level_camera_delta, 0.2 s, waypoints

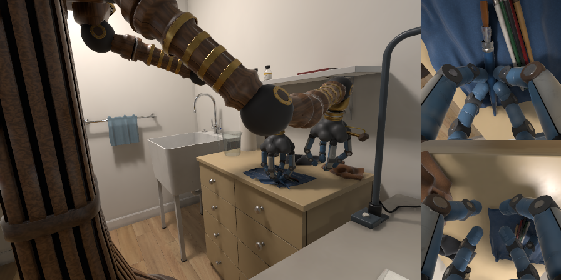R 425 265 790, -1 97 23, -96 -8 26, 44, tips 0 -32 179, 31 0 178, 0 32 178, -32 0 179. L 255 327 833, 0 100 0, 64 0 77, 14, tips 0 19 178, 16 -3 177, 1 -15 178, -17 2 177. Base. Camera 494, -1 18 98, 100 7 0

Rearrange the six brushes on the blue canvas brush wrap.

R500499501500500501499t500500500i500500500m500500500r501500500 L500496500500500500486t500496498i494503497m499505498r504498498 B501500500
